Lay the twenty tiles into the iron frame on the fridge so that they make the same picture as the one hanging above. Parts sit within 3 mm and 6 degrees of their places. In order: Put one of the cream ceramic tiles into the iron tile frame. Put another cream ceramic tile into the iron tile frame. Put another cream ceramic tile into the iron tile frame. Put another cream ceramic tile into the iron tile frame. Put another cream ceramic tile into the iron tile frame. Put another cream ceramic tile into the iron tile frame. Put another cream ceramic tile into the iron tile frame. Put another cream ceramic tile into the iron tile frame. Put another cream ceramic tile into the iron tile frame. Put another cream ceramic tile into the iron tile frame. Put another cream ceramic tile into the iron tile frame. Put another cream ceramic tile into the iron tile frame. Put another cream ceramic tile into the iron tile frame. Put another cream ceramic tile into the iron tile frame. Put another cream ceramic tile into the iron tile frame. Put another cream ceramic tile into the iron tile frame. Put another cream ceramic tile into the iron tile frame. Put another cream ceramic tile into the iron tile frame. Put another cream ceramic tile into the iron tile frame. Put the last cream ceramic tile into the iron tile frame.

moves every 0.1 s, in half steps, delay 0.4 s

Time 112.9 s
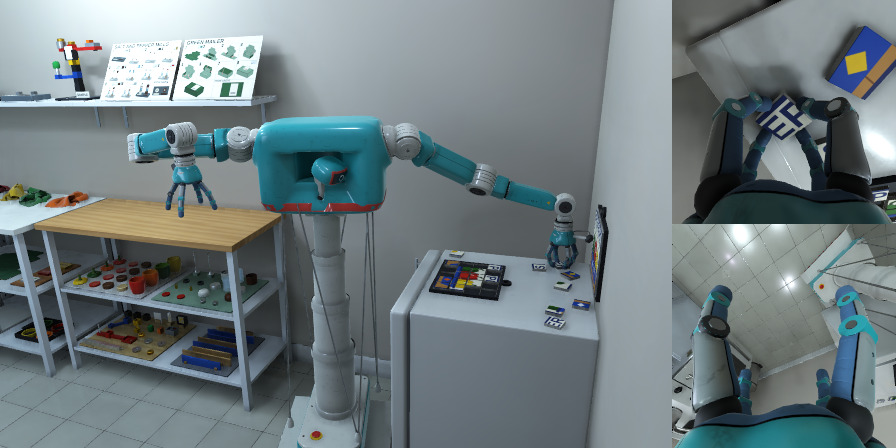C518 R386607626500600499599500487126t500427623i572500623m500572623r428500623e338570678 L689687683503600499507499400041t500526623i526500623m500471622r472500623e620614700

L400496479500520503500e449530565
L393496477501520502500e450526559
L392496475501522502500e452522550
L393498477498522501500e455518543
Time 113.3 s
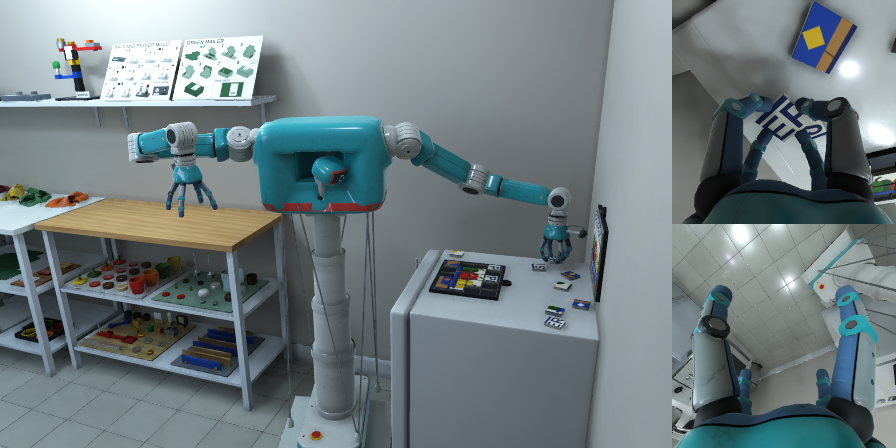C518 R386607626500600499599500487126t500427623i572500623m500572623r428500623e338570678 L679681680500600500501500400040t500525622i526500623m500472622r473500623e617615710

L393498477498522501500e457514536
L395498475500522500500e462514529
L399496475500520500500e467512523
L409496477501518502500e472512516
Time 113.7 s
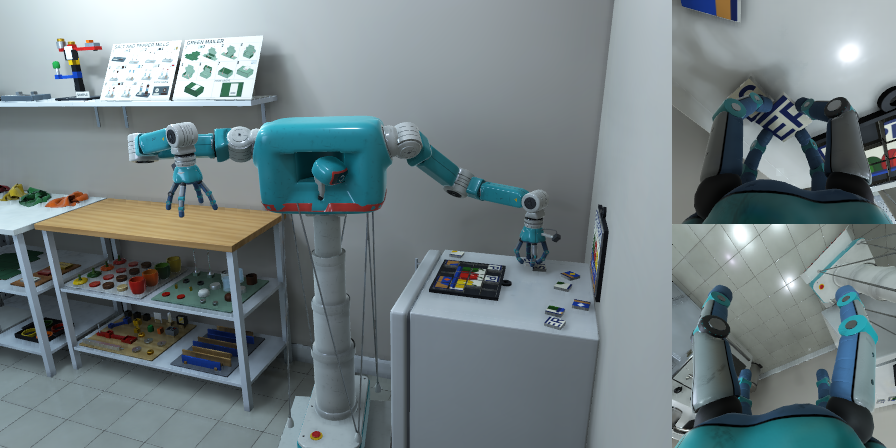C518 R386607626500600499599500487126t500427623i572500623m500572623r428500623e338570678 L656681674500600500485500401040t500525622i526500623m500472622r473500623e606621723

L435498485500514503500
L461500492498508501500
L482502496
hold
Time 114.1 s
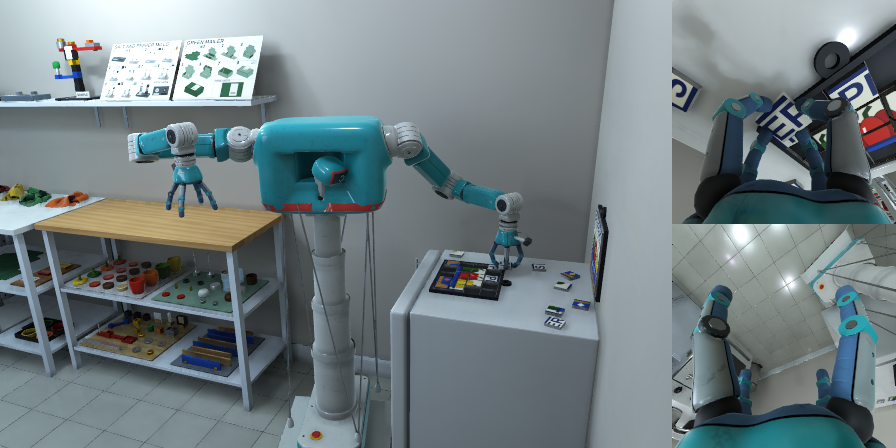C518 R386607626500600499599500487126t500427623i572500623m500572623r428500623e338570678 L634680669500600500470500405040t500525622i526500623m500472622r473500623e597624730

L499502498
hold
hold
hold
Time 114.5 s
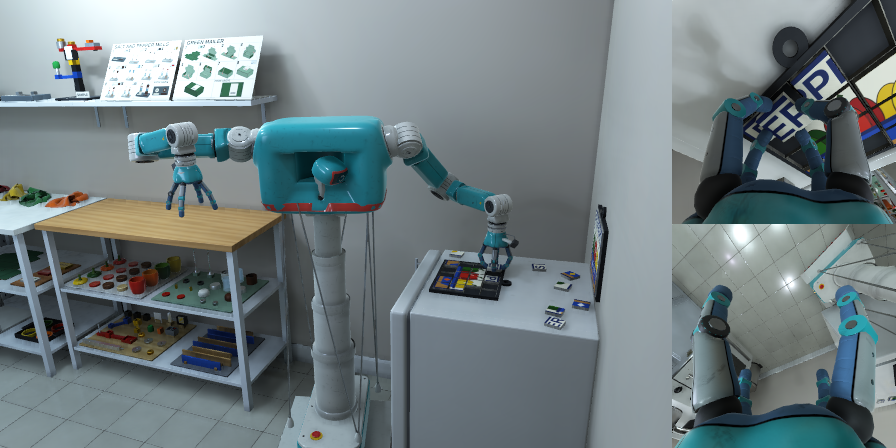C518 R386607626500600499599500487126t500427623i572500623m500572623r428500623e338570678 L626681667500600500465500406040t500525622i526500623m500472622r473500623e594625731

hold
L500502500500502500500i484501494m500511497r516501494
L499506498i484501494r516501494
L499508498i484501494r516501494
L497508500i484502493r516502494
Li484502493r516502494
